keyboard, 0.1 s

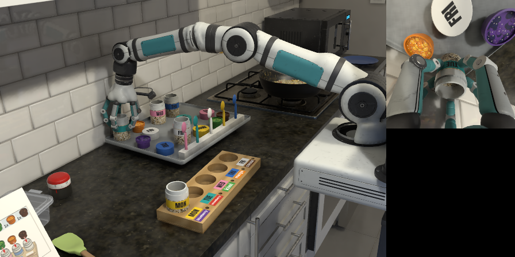R -272 536 1354, -17 99 0, -79 -14 -60, 54, tips 0 -36 146, 34 -11 147, 20 28 147, -20 27 146, -33 -11 147. Base. Camera 616, -2 38 92, 100 4 0

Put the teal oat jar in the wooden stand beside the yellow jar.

> x16 index -1 0 -1 middle -1 -2 -1 ring 0 0 -2 little 2 0 -1
